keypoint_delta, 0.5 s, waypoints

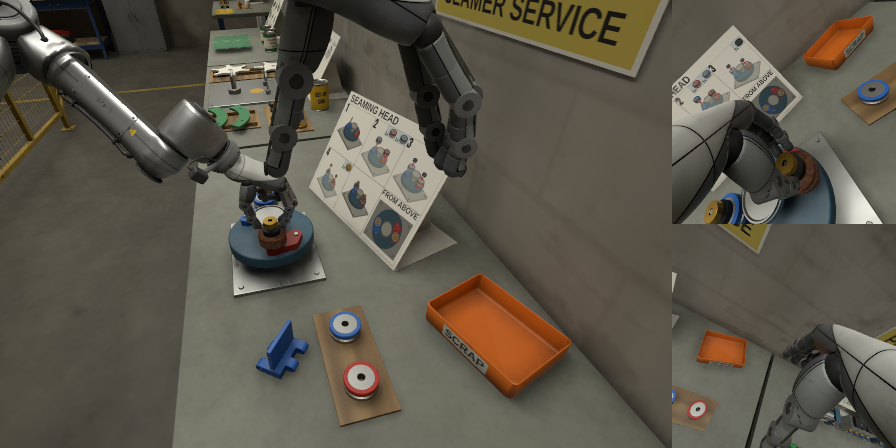R 15 124 255, 0 100 0, 100 0 8, 104, tips 9 -10 133, 25 112 135, 7 113 135, -11 113 131. L -146 453 618, -2 100 1, -97 -2 -26, 34, tips 14 -26 134, 26 -75 135, 7 -76 135, -11 -44 70. Camera 1457, -1 60 80, 100 2 0

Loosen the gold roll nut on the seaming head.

R500500501500500499500500499 L499498504509502531496500466t500500500i500501500m500500500r500500500
